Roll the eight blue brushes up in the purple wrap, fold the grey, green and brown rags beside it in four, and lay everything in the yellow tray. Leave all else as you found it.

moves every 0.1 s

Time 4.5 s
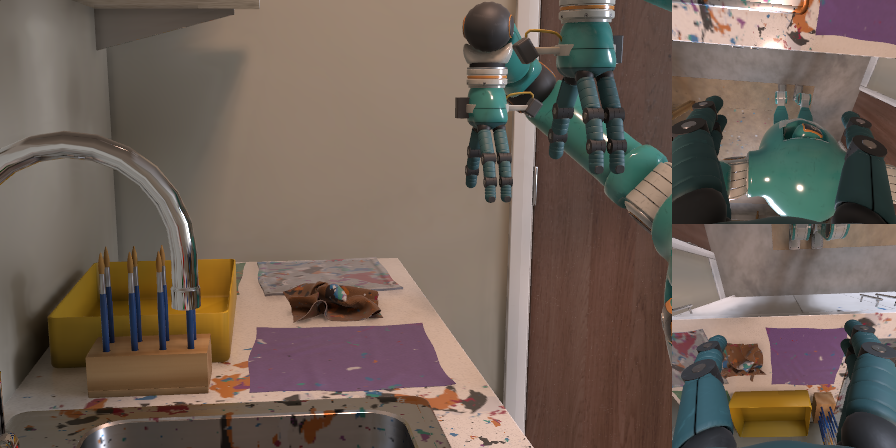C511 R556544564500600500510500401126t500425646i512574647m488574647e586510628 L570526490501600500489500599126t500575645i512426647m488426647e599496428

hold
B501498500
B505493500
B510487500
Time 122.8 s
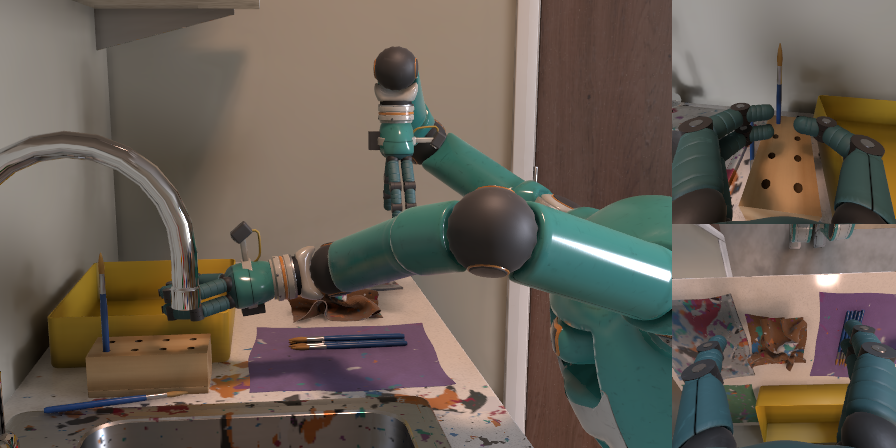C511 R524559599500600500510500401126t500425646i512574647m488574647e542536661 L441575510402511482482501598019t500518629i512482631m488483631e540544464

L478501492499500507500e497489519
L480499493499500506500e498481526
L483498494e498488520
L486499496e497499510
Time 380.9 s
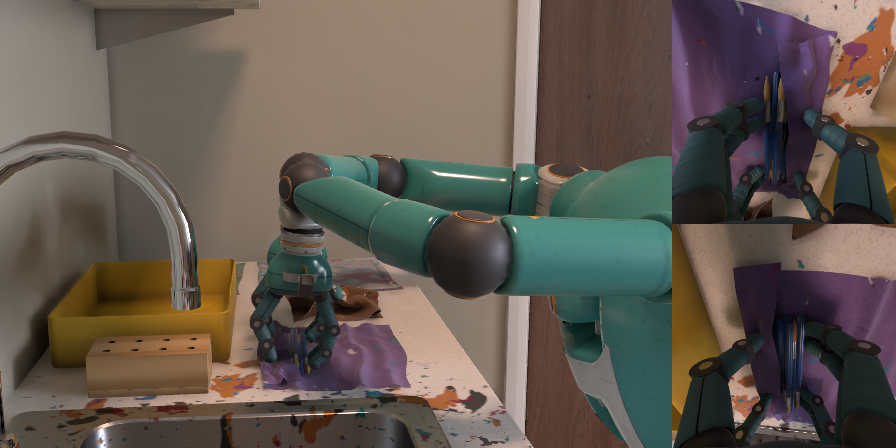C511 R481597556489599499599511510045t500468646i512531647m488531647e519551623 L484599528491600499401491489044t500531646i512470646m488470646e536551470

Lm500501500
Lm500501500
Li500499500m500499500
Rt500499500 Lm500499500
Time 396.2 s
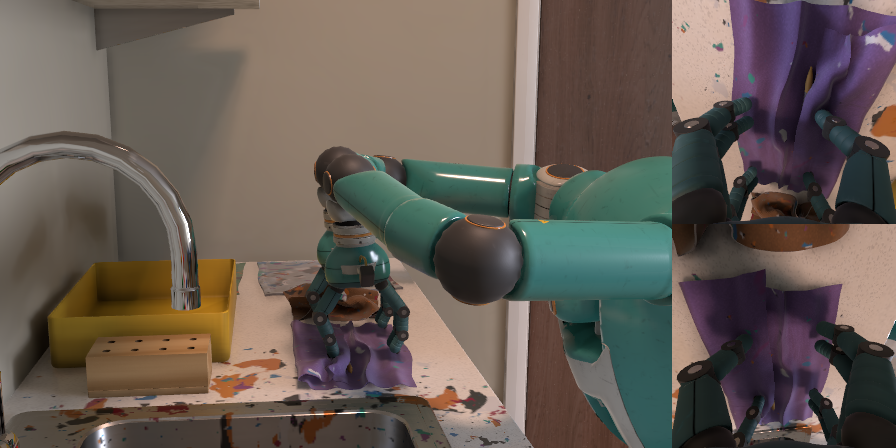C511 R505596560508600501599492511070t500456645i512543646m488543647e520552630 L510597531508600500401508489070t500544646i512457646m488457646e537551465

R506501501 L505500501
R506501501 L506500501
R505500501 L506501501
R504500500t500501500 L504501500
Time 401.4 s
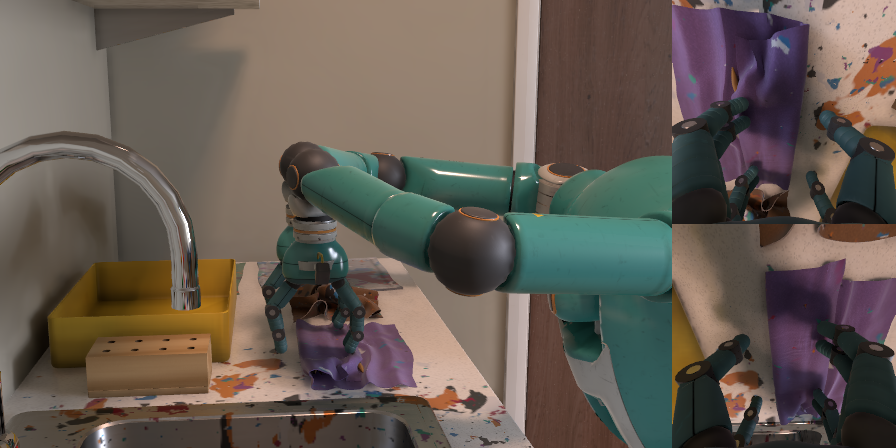C511 R488594557501600500599499511073t500454646i512544647m488544647e519550623 L493595528500600501401500489078t500549645i512454646m488454646e536550469

R500506500t500508500i500494500m500494500 L500506500t500499500i500502500m500502500
R500505500t500500499i500498500m500498500 L500505500t500499500i500499500m500499500
R500504500t500499500i500501500m500501500 L500504500
hold
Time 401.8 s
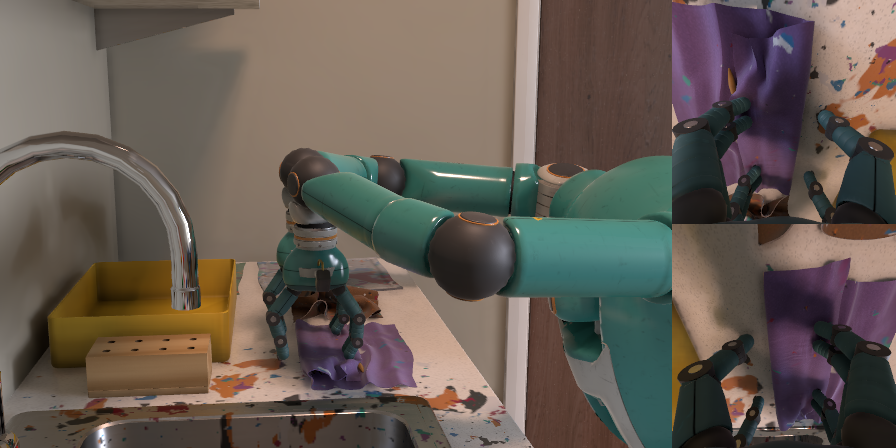C511 R488596557501600500599499511067t500457645i512541647m488541647e519551623 L493598528500600501401500489075t500547645i512455646m488455646e536551469

hold
L500500500
hold
hold
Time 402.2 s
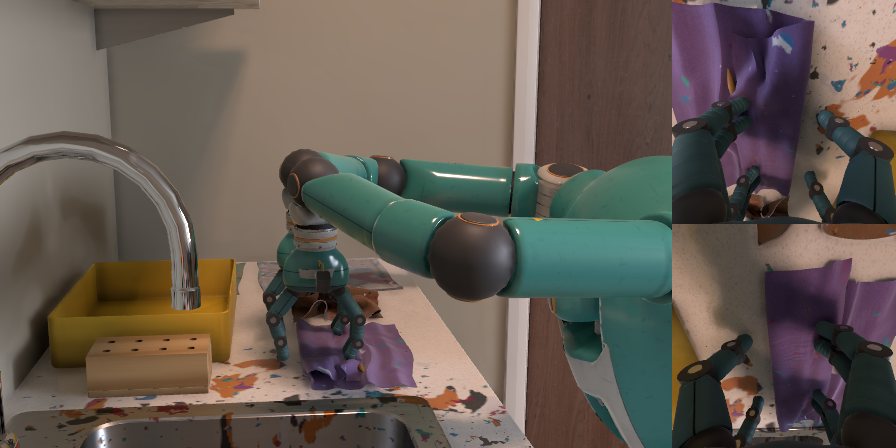C511 R488596557501600500599499511070t500456646i512542647m488543647e519551623 L493598528500600501401500489076t500547645i512455646m488455646e536551469

hold
hold
hold
R500501500
L500501500
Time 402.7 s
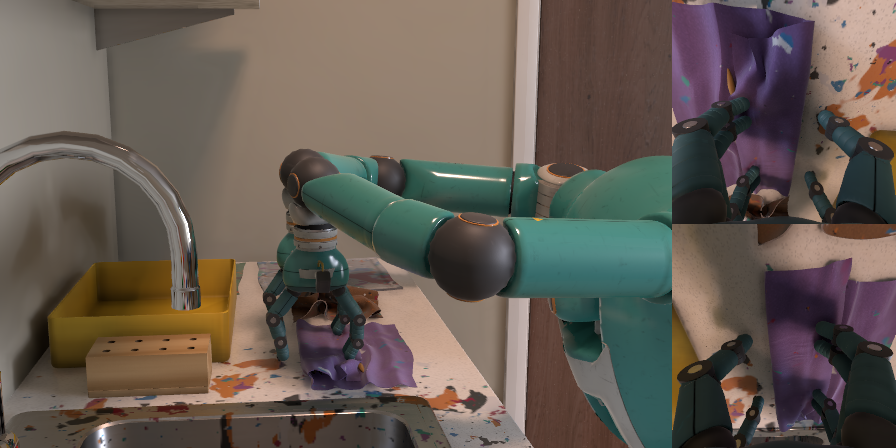C511 R488597557501600500599499511070t500456646i512543647m488543647e519551623 L493598528500600501401500489076t500547645i512455646m488455646e536551469

Rt500498500i500503500m500503500 Lt500502500i500497500m500497500
R501501500 L501501500
R502501500t500496500i500504500m500504500 L502501500t500503500i500496500m500495500
R503501501 L502501500m500495500
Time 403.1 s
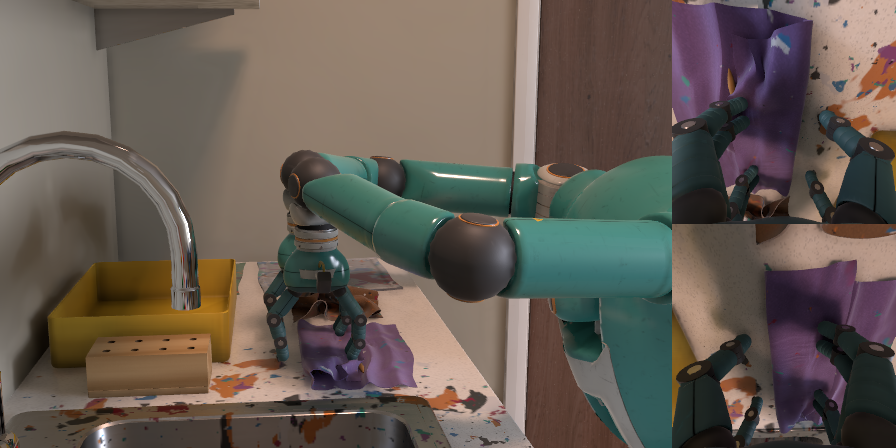C511 R488597557501600500599499511075t500454646i512545647m488545647e519551623 L493598528500600501401501489080t500549645i512452646m488452646e536551468

R503501501t500496500i500504500m500504500 L502501501t500503500i500497500m500495500
R502501500 L502501501t500503500i500497500m500495500
R502501500t500497500i500504500m500504500 L502500500t500503500i500497500m500496500
R503501500t500497500i500504500m500504500 L502500500t500503500i500497500m500496500
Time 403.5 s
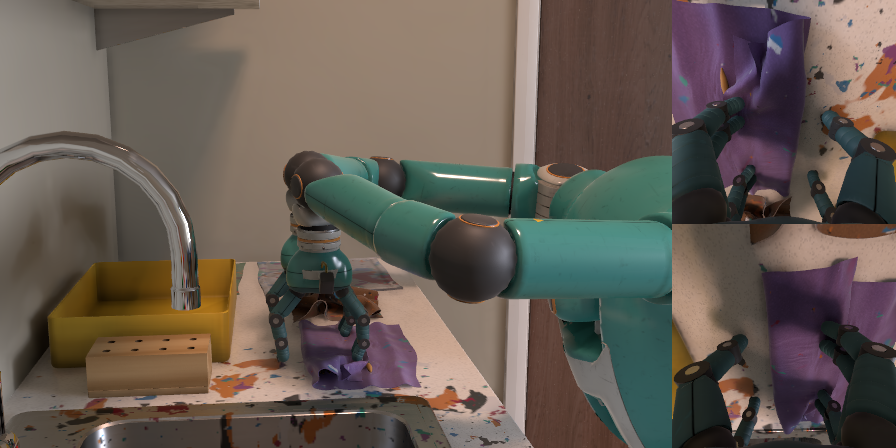C511 R489597557501600500599499511082t500450646i512549647m488549647e519552624 L494598528500600501401500489088t500553645i512449646m488446646e536551468

R503501500t500497500 L503501500t500503500i500497500
R503501500t500496500i500504500m500504500 L503501500t500504500i500496500
R502501501
R502501501t500496500i500504500m500504500 L502501500t500504500i500496500m500498500
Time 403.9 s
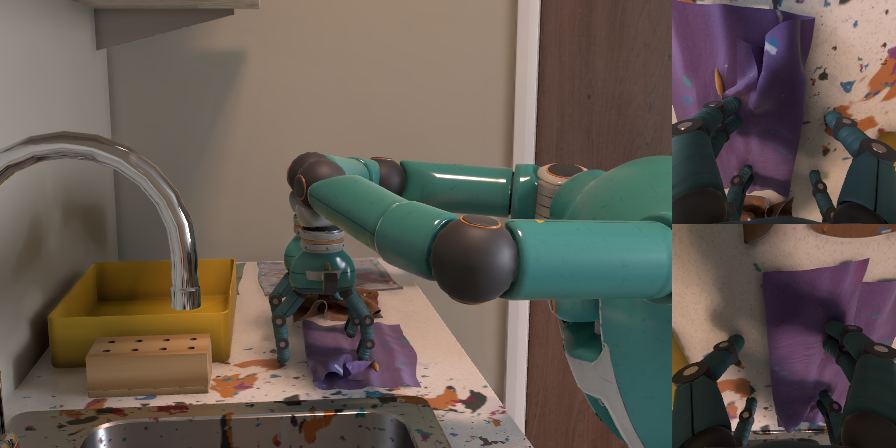C511 R490598558501600500599499511090t500446646i512553647m488553647e519552625 L495598528500600501401500489095t500556645i512445647m488444646e537551467

R503502500 L502502501
R503503500t500496500i500504500m500505500 L502503501t500504500i500496500m500497500
R502503500 L502503500t500502500
R502503500t500495500i500505500m500505500 L502503500t500504500i500496500m500496500
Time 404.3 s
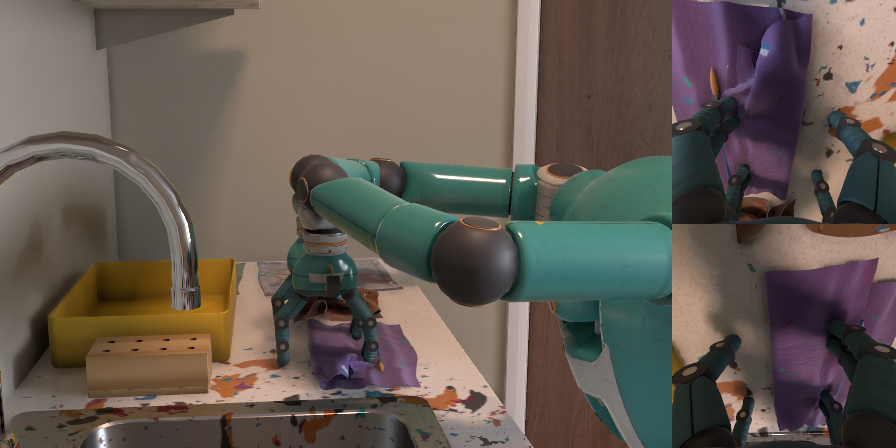C511 R492599558501600500599499511098t500442646i512557647m488557647e519553625 L496600529500600501401500490102t500560645i512441647m488441646e537552467

R503503500 L502503500t500502500
R503503501t500496499i500506499m500506499 L503503500t500504500i500495500m500496500
R503503501t500497499i500505499m500506499
R502502500t500497500i500504499 L501502500i500496500
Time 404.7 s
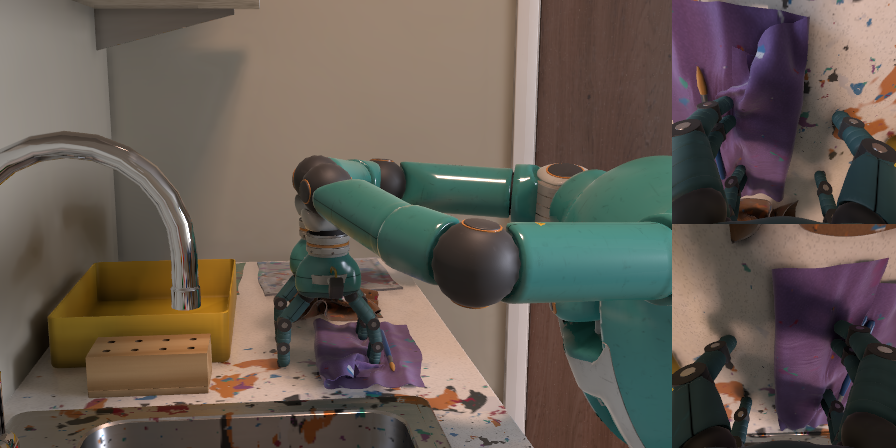C511 R493599558501600500599499511109t500436645i512563646m488563647e519553626 L497600529501600501401501489111t500565645i512436647m488437646e537552467

R500501500 Lm500499500
Ri500501500
Ri500499501 L500501500
hold
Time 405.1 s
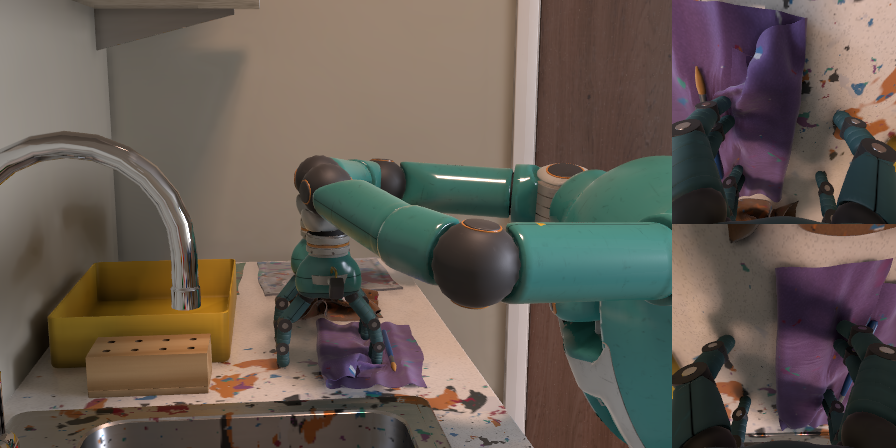C511 R493599558500600500599500511113t500435645i512565646m488565646e519553626 L497600529501600501401501489113t500565645i512435647m488436646e537552467

Rm500499500 Li500501500m500500501
Ri500498500
Rt500501500m500499500
Ri500498500m500499500 Lm500501500
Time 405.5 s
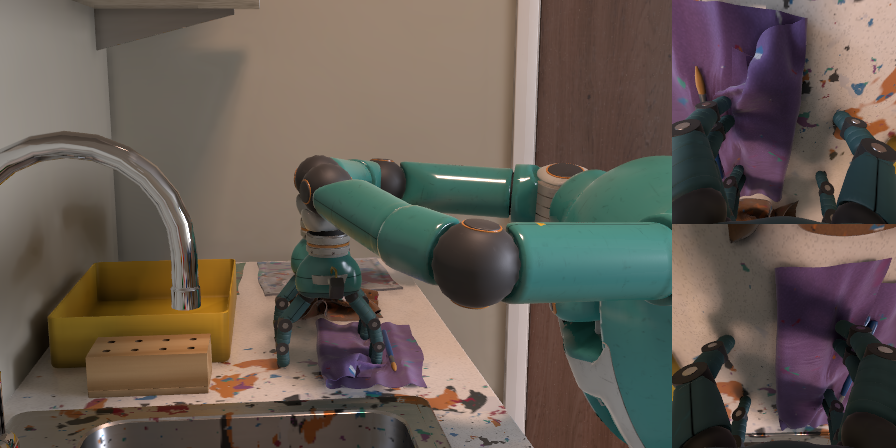C511 R493599558501600500599499511112t500435645i512564646m488564646e519553626 L497600529501600501401501489113t500565645i512435646m488435647e537552467

Li500501500
hold
Lm500501500
Rt500501500i500498500
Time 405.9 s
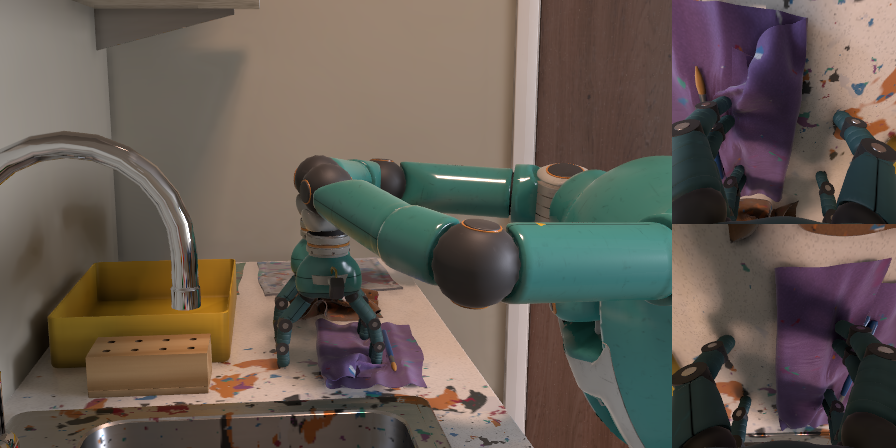C511 R493599558501600500599499511111t500435645i512563646m488563646e519553626 L497600529501600501401501489113t500565645i512435646m488435647e537552467

Lm500502500
Li500502500
Rt500502501i500499501 Li500502501
hold
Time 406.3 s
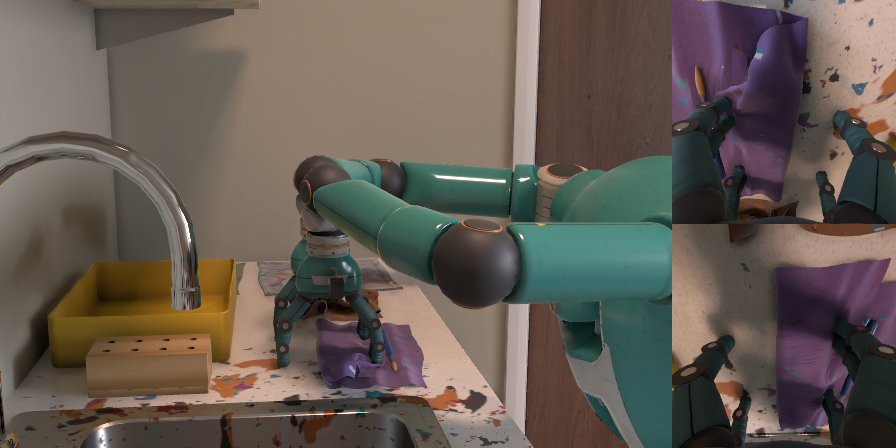C511 R493599558501600500599499511110t500435645i512562646m488563646e519553626 L497600529501600501401501489112t500565645i512436646m488436646e537552466

Lm500501501
hold
Ri500499500
Rt500502500
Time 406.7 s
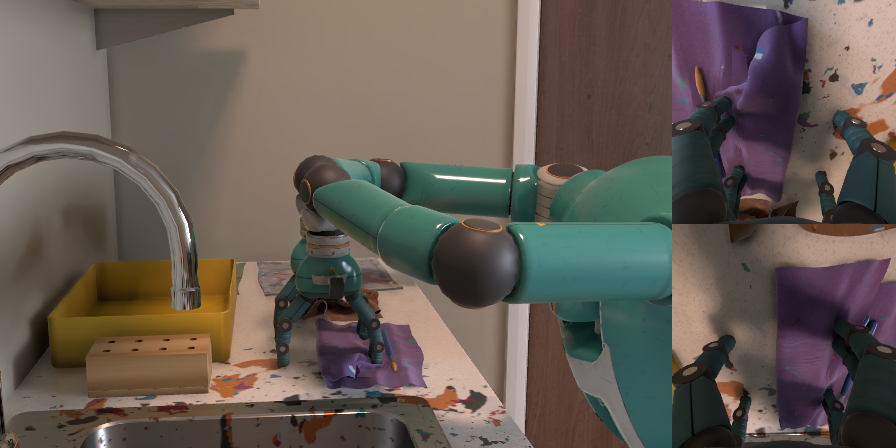C511 R493599558501600500599499511110t500436646i512563647m488563646e519553626 L497600529501600501401501489113t500565645i512436647m488436647e537552467

R500501500t500504500i500497500m500497500 L500500500t500496500i500505500m500504500
R500497500t500504501m500496501 L500497500t500496501i500503501m500502501
R500492500t500509501i500493501m500492501 L500492500t500497500i500502500m500502500
R500487500t500514502i500490502m500489502 L500487500t500497500i500502500m500502500
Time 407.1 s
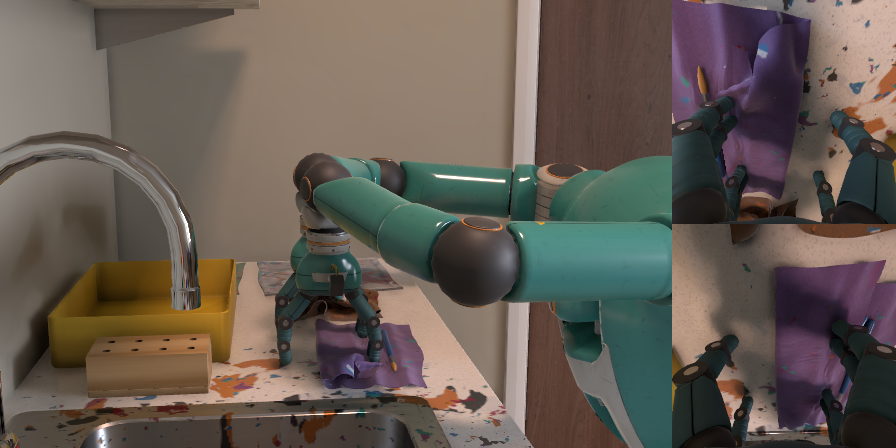C511 R493597558501600500599499511102t500440646i512559647m488559647e519552626 L497599529501600501401501489106t500562646i512438647m488438647e537552467

R501486501t500508501i500494501m500493501 L501486500t500493501i500506501m500506501
R506487501t500498499i500500499m500500499 L506488501t500498500i500504500m500503500
R512489501t500492499i500503499 L512489502t500498499i500503499m500503499
R516491502t500500499i500498499m500497499 L516491502t500499499i500502499m500502499
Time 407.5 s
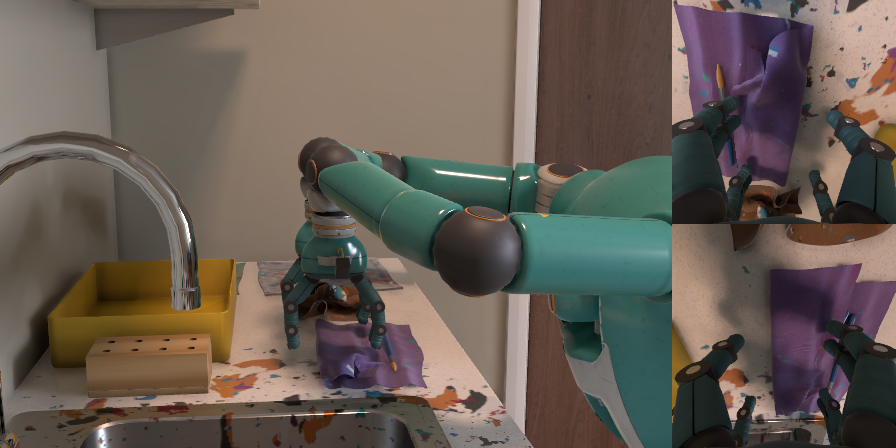C511 R495592558501600500599499511093t500444647i512555647m488554647e520550626 L500593529500600501401500489097t500558646i512444647m488443647e537549466

R519493502t500500499i500500499m500499500 L519493501t500501500i500500499m500499500
R521497502500500501500t500507499i500495500m500495500 L520497501499500501500t500494501i500505501m500504501
R522501502500501503500i500495500m500496500 L521501502499500503500t500494500i500505500m500507500
R522503503500501504500t500503500 L521504503500500504500t500491500i500505500m500510500
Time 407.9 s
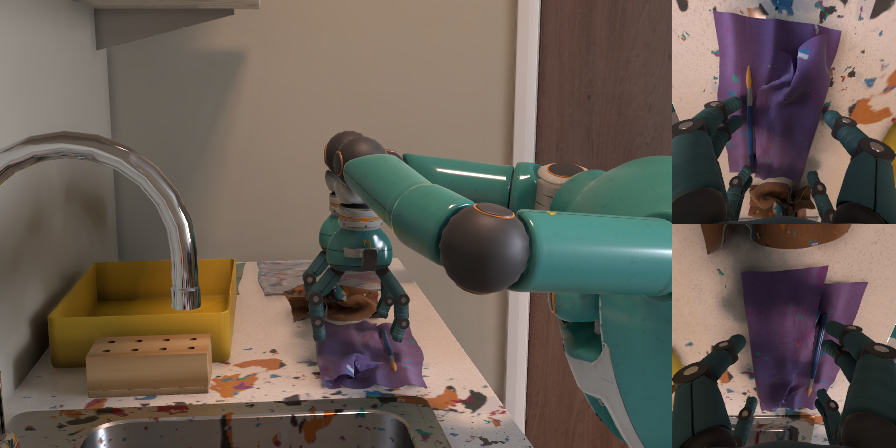C511 R504590559498600500599502510085t500449646i512551647m488550647e520549630 L508591530498600500401498490089t500553646i512447647m488447647e539548463

R522504503499500504500t500502500i500497500m500498500 L521505502500500504500t500499500i500504500m500503500
R519505502499500503500t500499500m500498500 L518505502499500504500t500500499i500505500m500504500
R515506502500500502500t500506500i500494500m500494500 L514505502499500503500t500500499
R509507501500500501500t500501500i500499500m500499500 L508507501t500498500
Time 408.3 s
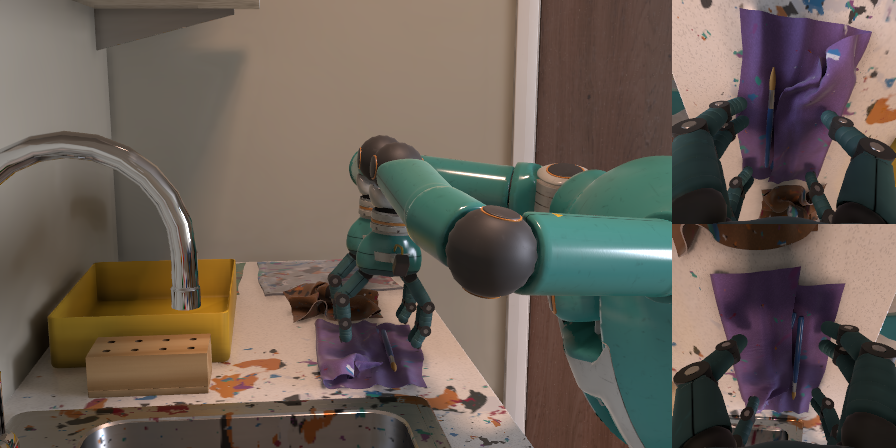C511 R512592560492600499599508510079t500450646i512547647m488547647e521550633 L516593531491600499401491490081t500551645i512453647m488453647e540548461

R503508500i500501500m500501500 L502509500500500500500t500499501m500500499
R500509500500500500500e500501501 L500509499500500500500t500494501i500505500m500504500
R499509500 L500509500t500497500i500501500m500501500
R500507500 L500508500t500496500i500503500m500504500
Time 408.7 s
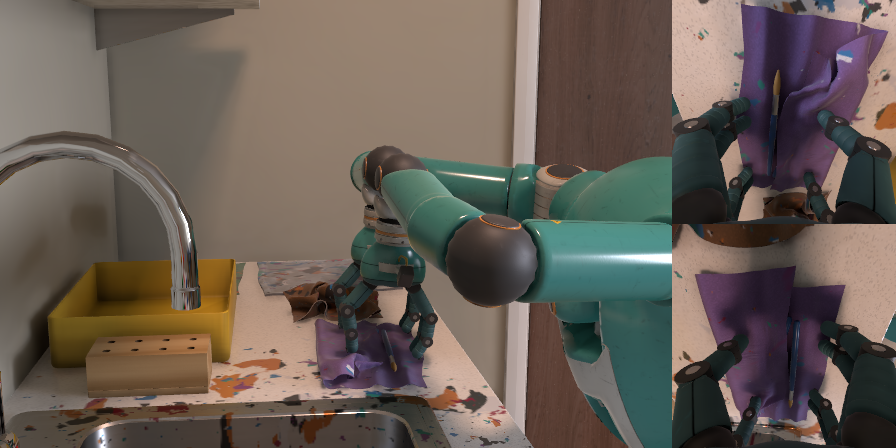C511 R513596560492600499599508510079t500451646i512548647m488547647e521551634 L517597531491600499401491489074t500546646i512456647m488455647e540550460

R500506500 L500506500t500501500i500498500m500499500
L500504500
hold
Lm500498500
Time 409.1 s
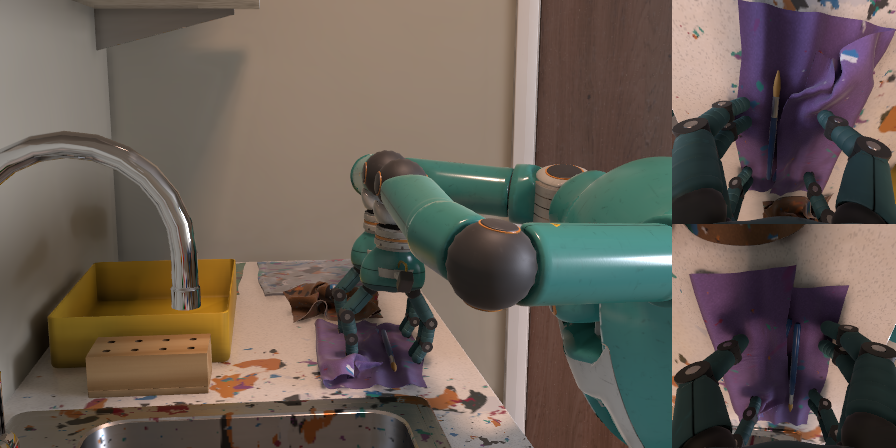C511 R513598560492600499599508510080t500451646i512548647m488547647e521552634 L517599531491600499401491489075t500547646i512455647m488455647e540551460

L500501500m500498500
Rt500504500i500496500m500496500 L500500500t500496500i500503500m500503500
R500495500t500505500i500495500 L500496500i500504500
R501490500t500501500i500499500m500499500 L501490500t500496500
R501487500t500505500i500496500m500496500 L501487500500500501500m500503500
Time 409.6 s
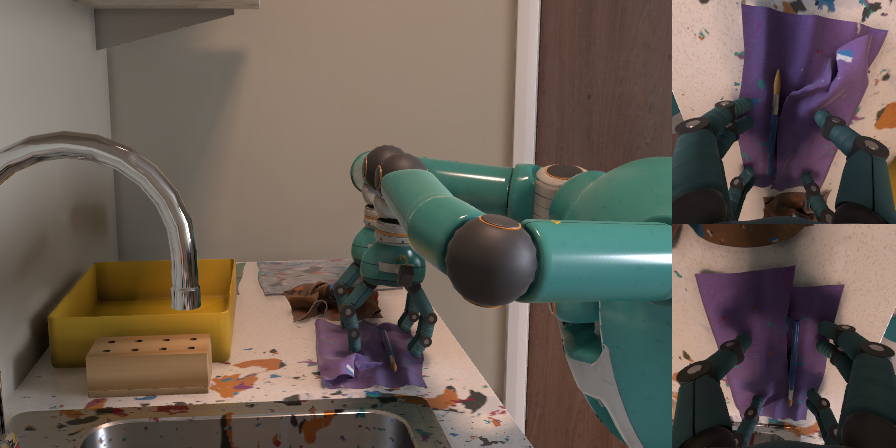C511 R513595560492600499599508510073t500454646i512545647m488545647e521551634 L517596531491600499401491490068t500543646i512458647m488458647e540550460

R501488500t500508500i500494500m500494500 L501488500t500493499i500506500m500506500
R501493500500500499500t500505500i500493500m500493500 L502493500t500497500i500503500m500503500
R502498501t500510500i500488500m500488500 L503498500500500499500t500491500i500510500m500510500
R503500501500500499500t500512500i500488500m500488500 L503500501t500488500i500512500m500512500
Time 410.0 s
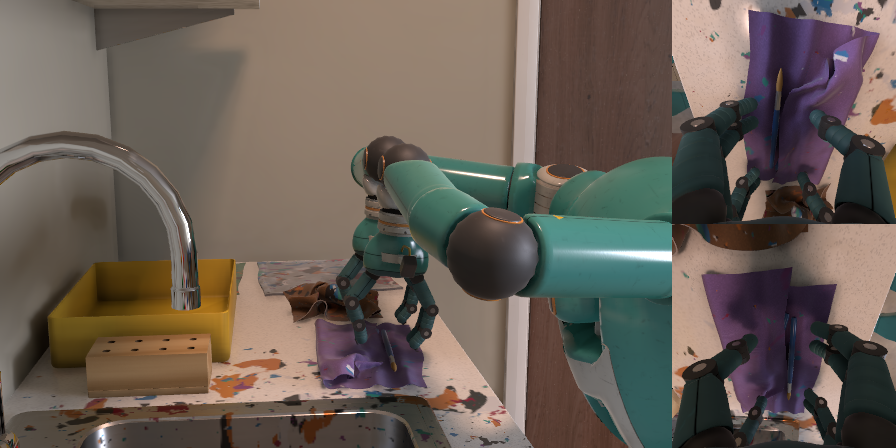C511 R514592560493600499599507510053t500464646i512535647m488534647e521549633 L518594531491600499401491490054t500536646i512465647m488465647e540548460

R504500501500500499500t500512500i500488500m500488500 L503500501500500499500t500488500i500512500m500512500
R504500500501500498500t500512500i500488500m500488500 L504500501500500498500t500487500i500512500m500512500
R504501500t500503500i500498500m500499500 L504500501500500498500t500497500i500502500m500502500
R504501500500500498500t500507498i500495499m500495499 L504500501500500498500t500493498i500506499m500506499
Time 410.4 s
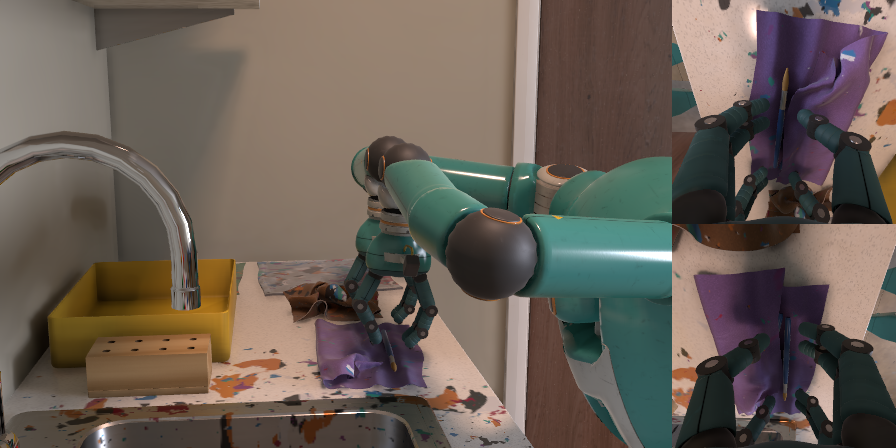C511 R516592560495600500599505510032t500475646i512525647m488525647e521549633 L520594531494600499401494490031t500524646i512476647m488476647e540548461

R505500501t500504500i500496500m500496500 L504500501500500498500t500495500i500505500m500505500
R505500501500500498500t500505500i500495500m500495500 L504500501
R505500501t500500501i500499500m500499500 L504500501501500498500t500499500i500501500m500501500
R504500501500500498500t500505499i500496499m500496499 L504501501t500493498i500505499m500506499
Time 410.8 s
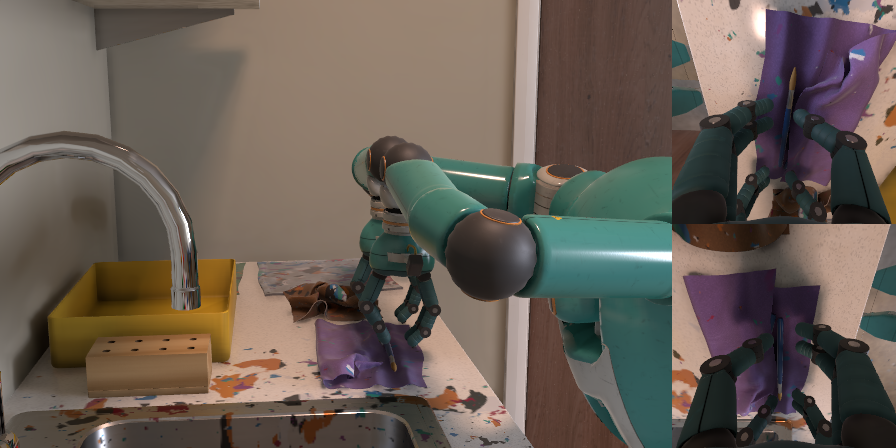C511 R518592561498600500599502510024t500480646i512520647m488521647e521549633 L522594532496600500401496490021t500519645i512481646m488481647e540549461

R505500501t500501500i500498500m500497500 L504501500500500498500t500499500i500501500m500501500
R505500501500500499500t500505498i500496499m500497499 L505500500500500498500t500501500
R505500500501500499500t500499500i500499500m500499500 L504500501t500503501
R504500500 L504500501500500499500
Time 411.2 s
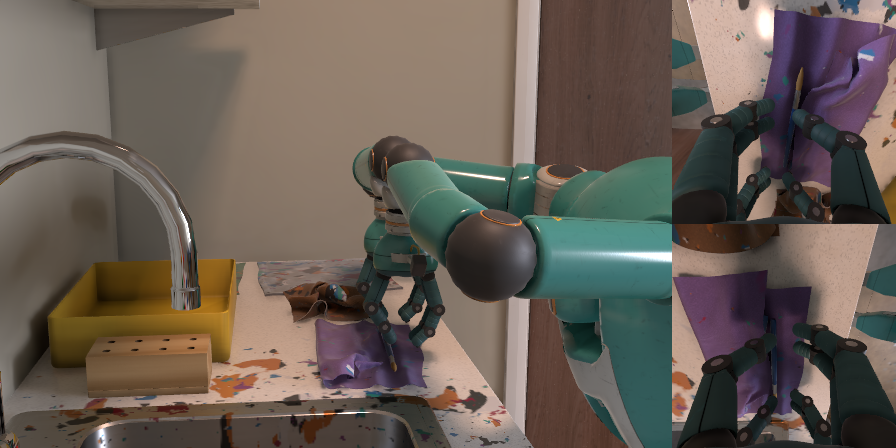C511 R520592561500600500599500510018t500482645i512517646m488518646e521549634 L523594532498600500401498490020t500519645i512482646m488482647e540549461

R504501500500500499500t500502501i500497501m500497501 L505501501t500497500i500504500m500504500
R505502501i500496501 L505502501t500495500i500505500m500505500
R506504501t500504500i500495500m500496500 L505504501m500505500
R505505501i500498499m500498499 L505506500t500499500i500501500m500502500
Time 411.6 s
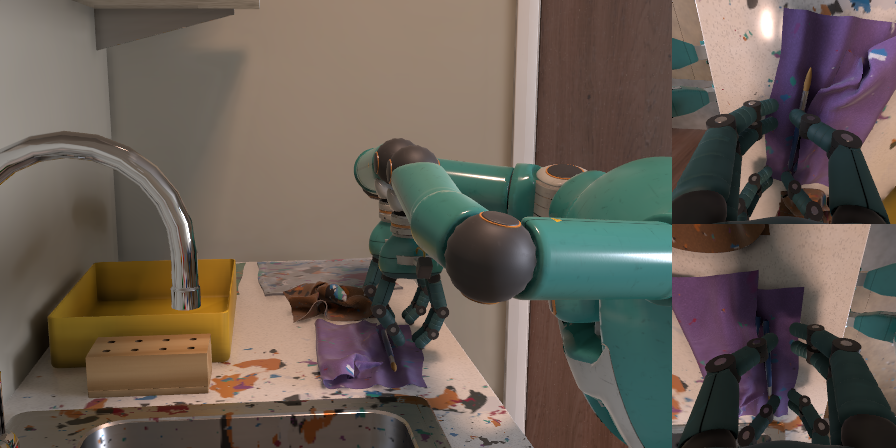C511 R523594561500600500599500510012t500485645i512514647m488514647e521550634 L526595532499600499401499490011t500514645i512486646m488487647e540549461

R504506500t500506498i500495498m500495498 L504507500t500495498i500504498m500505498
R502506500t500501500i500498500m500498500 L502506500t500498499i500501499m500502499
R500507500t500505498i500495499m500496499 L500506500t500494498i500504499m500504499
R500507500t500509497i500493498m500493498 L500506500t500491497i500507498m500506498
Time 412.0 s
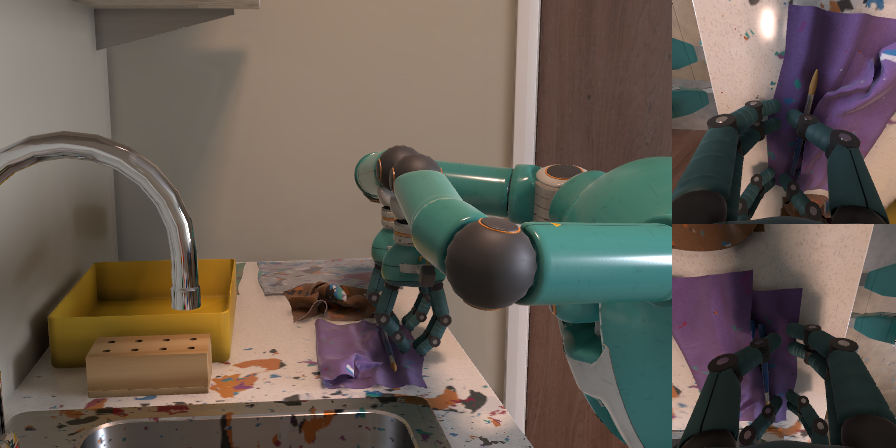C511 R523596561500600500599500510003t500490644i512509646m488511645e521552634 L526598532499600499401499490003t500510644i512489645m488490645e540551460

R500506500t500498501i500502501m500501501 L500506500t500491496i500508497m500507497
R500505500 L500505500t500505503i500497502m500497502
R500504500 L500504500
L500503500
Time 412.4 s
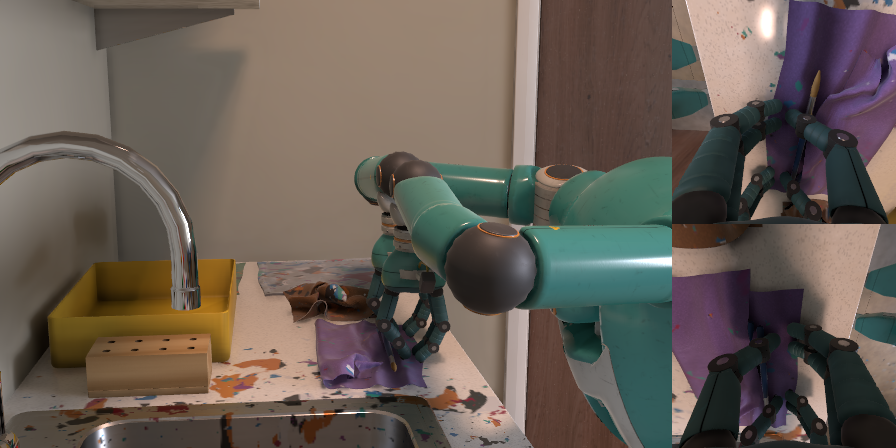C511 R523598561500600500599500510007t500487645i512512647m488512647e521553634 L527600532499600499401499490005t500511645i512489646m488490646e540552460

R500501500 Lt500503501
hold
Lm500498500
hold
R501501500500500503500 L500501500500500502500
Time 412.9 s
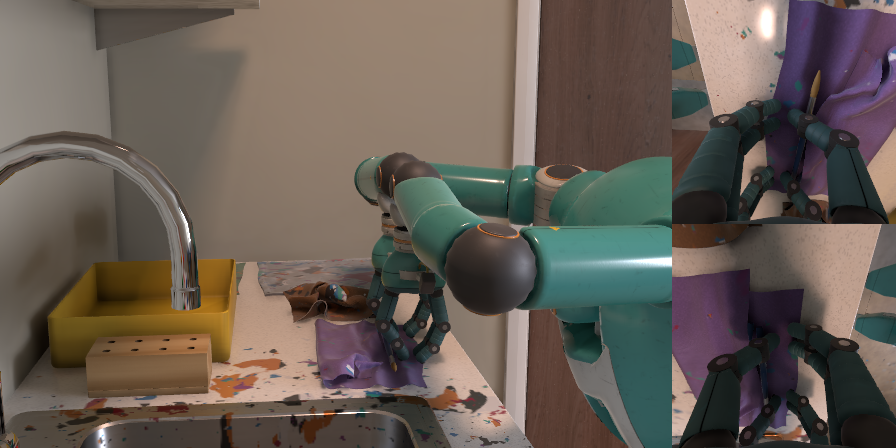C511 R523599561500600500599500510008t500487645i512512647m488512647e521553634 L526600532499600499401499490007t500513646i512489646m488489646e540552460

R501502500499500505500t500497500i500503500m500503500 L500502500500500504500t500503500i500496500m500496500
R499502500 L499502500m500495501
R497502500t500496500i500506500m500506500 L498501500t500504500i500494501m500493501
R497502500i500507500m500506500 L497501499500500499500i500493501m500493501
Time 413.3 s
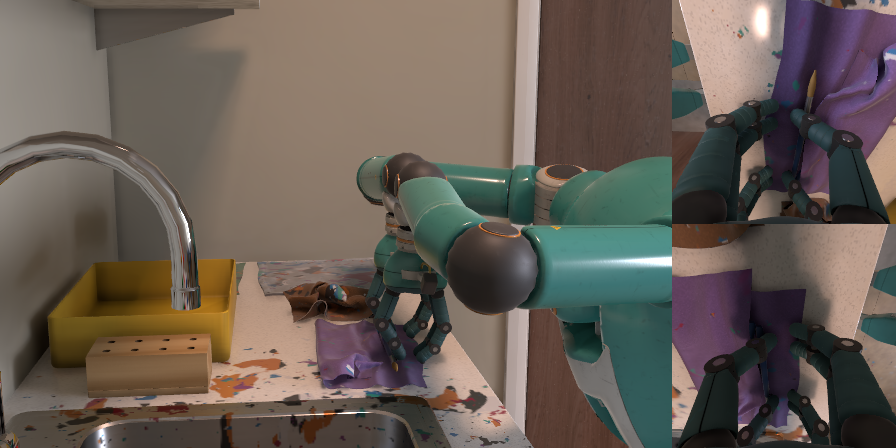C511 R523599561496600499599504510014t500483645i512515646m488515646e521553635 L526600532496600500401496490014t500516646i512485646m488485646e540552460

R497502500500500499500t500496501i500508501m500508501 L497502499t500504500i500492501m500491501
R497501499t500497500i500508501m500508501 L497501500i500492501m500492501
R497501499501500499500t500495500i500509501m500509501 L498501500t500504500i500491501m500491501
R497502500i500508501m500508501 L498502499t500503500
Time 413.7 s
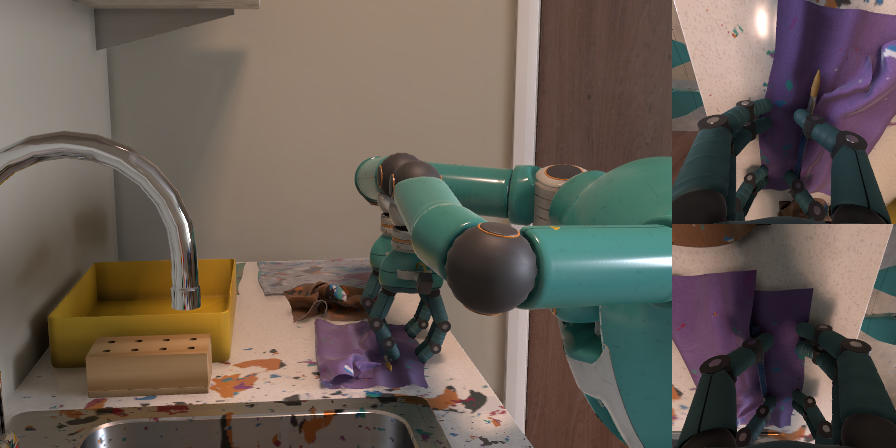C511 R522599561497600500599503510026t500479645i512522646m488522646e521553634 L525600532496600500401496490025t500520646i512478646m488478646e540552460

R497502500t500495500i500509501m500509501 L497502499500500499500t500504500i500492501m500492501
R497501500i500508501
R497502500t500495500i500509501m500509501 L498501500t500505500i500492501m500492501
R498502500500500499500 L498502500
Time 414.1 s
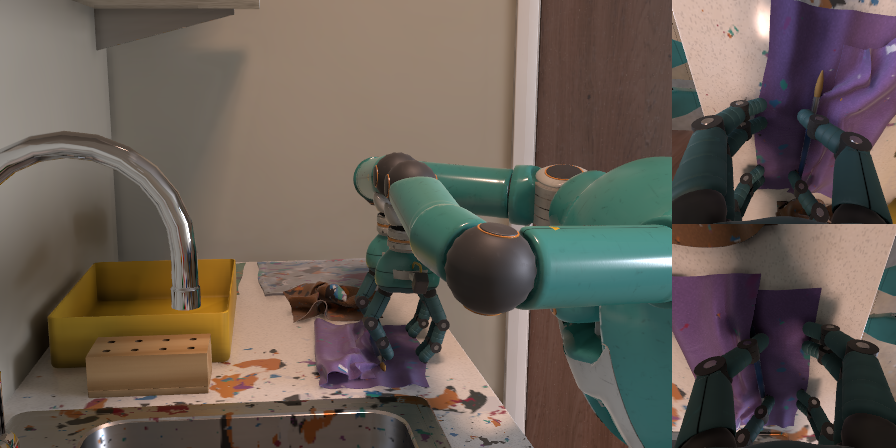C511 R520599561498600500599502510038t500474645i512529646m488529647e521553634 L524600532497600500401497490036t500525646i512472647m488472647e540552460

R498502500t500495500i500508500m500508500 L498502499t500505500i500493500m500493500
R497501500i500506500 L498502499t500503500
R497501500t500495500i500507500m500507500 L497501500t500504500i500494500m500493500
R497501500t500497500i500504500m500504500 L497501500m500495500
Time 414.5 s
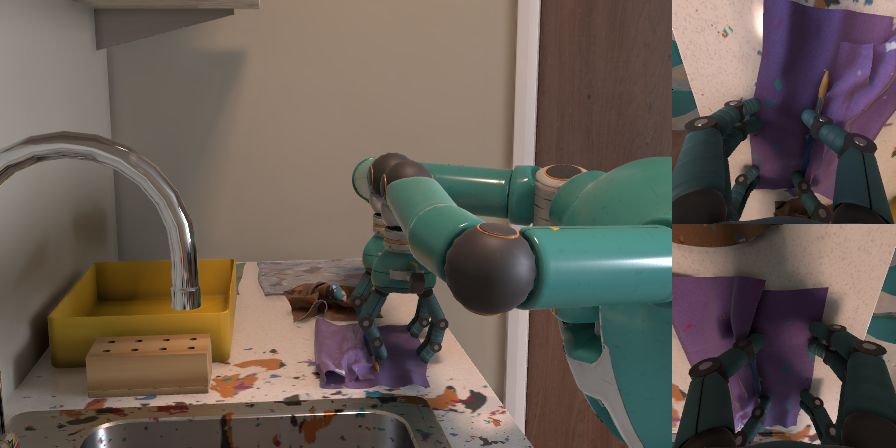C511 R519599561498600500599502510050t500469645i512536646m488536646e521553634 L522600532497600500401497490045t500529646i512467646m488467646e540552460

R497502500t500495500i500505500m500505500 L498501500t500504500i500495500m500494500
R497502500t500497500 L498502500m500496500
R497501500t500495500i500505500m500505500 L498502500t500504500i500495500m500495500
R497501500i500503500m500503500 L497501499500500499500
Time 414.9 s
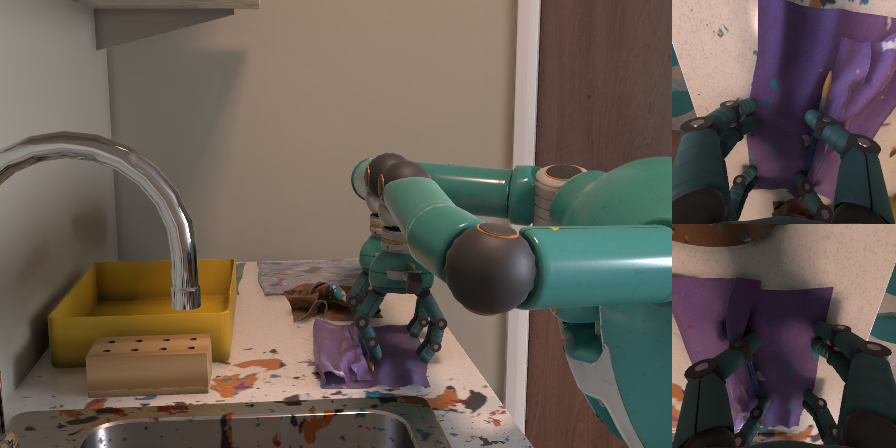C511 R518599561499600500599501510059t500464645i512540646m488540646e521553634 L521600532498600500401498490053t500533646i512463646m488463646e539552460

R497501499 Lm500497501
Rt500501500 L499501500i500499501m500499501
R499501500t500506499i500496500m500496500 Lt500501500i500501501m500501501
Rt500511498i500491500m500492500
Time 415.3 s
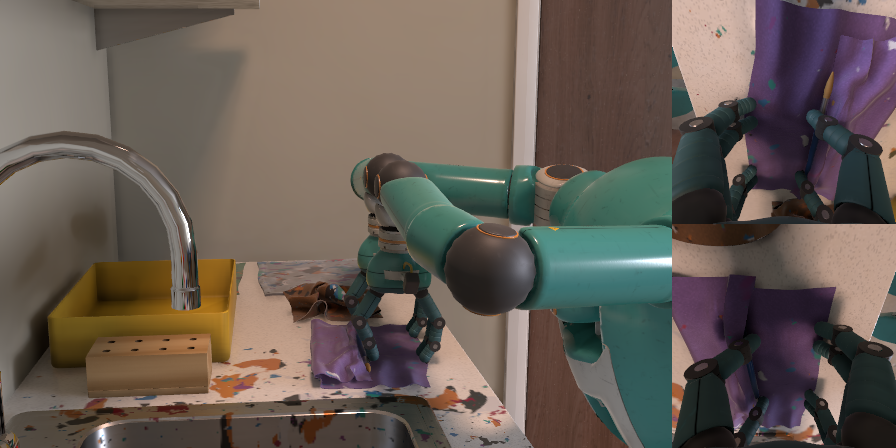C511 R517599561499600500599501510056t500467645i512540646m488540646e521553634 L521600532499600500401498490055t500535646i512462647m488462647e539553460

Rt500513497i500489499m500489499 Li500502500m500502500
Rt500508499 Li500503500m500502500
Ri500495500m500494500 Li500503500m500503500
R500501500 Li500503500m500503500
Rt500500501 Li500503500m500503500
